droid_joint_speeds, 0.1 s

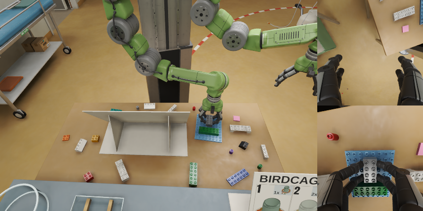R joints -61 -1 21 69 146 107 137, 270 146 31, 0 0 -100, 35 94 0, 25, tips 19 -20 146, 18 21 146, -18 20 146, -18 -21 146. L joints 55 -23 67 64 126 140 124, 297 511 204, 0 0 -100, -59 -80 0, 126, tips 18 74 147, 18 -74 147, -18 -74 147, -18 74 147. Torso joints 794. Base. Camera 842 -151 802, -68 5 -73, 15 99 -7

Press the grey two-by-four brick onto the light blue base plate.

[0.02, 0.07, -0.09, -0.09, 0.07, -0.14, 0.05, 0.92, 0.000, 0.000, 0.000, 0.000, 0.000, 0.000, 0.000, 0.000, 0.000, 0.000, 0.000, 0.000, 0.00, 0.03, -0.02, -0.03, 0.01, -0.01, 0.01, 0.00, 0.000, 0.000, 0.000, 0.000, 0.000, 0.000, 0.000, 0.000, 0.000, 0.000, 0.000, 0.000, -0.001, 0.000, 0.000, 0.00]
